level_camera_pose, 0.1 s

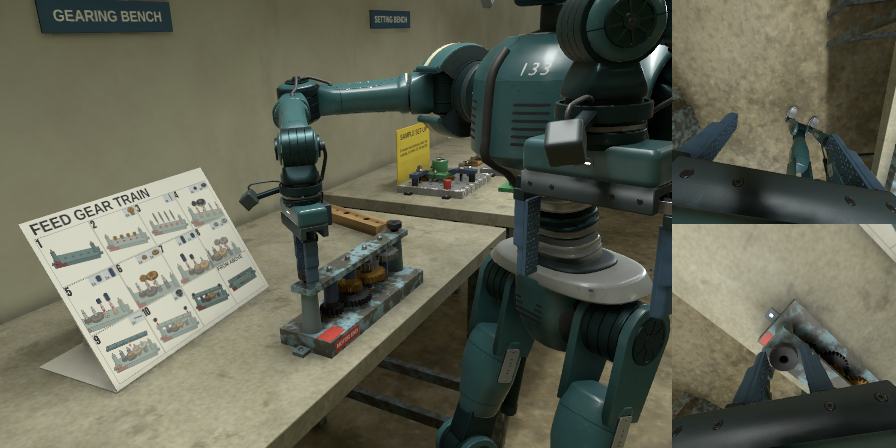R -69 351 857, 0 100 0, -36 0 93, 39. L 206 202 438, 0 100 0, -60 0 80, 110. Base. Camera 492, -2 30 95, 100 6 0
R483588464500600500464500593039 L551551359500600500440500580110 B500500500

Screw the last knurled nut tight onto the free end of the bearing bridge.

R483588464500600500462500593039
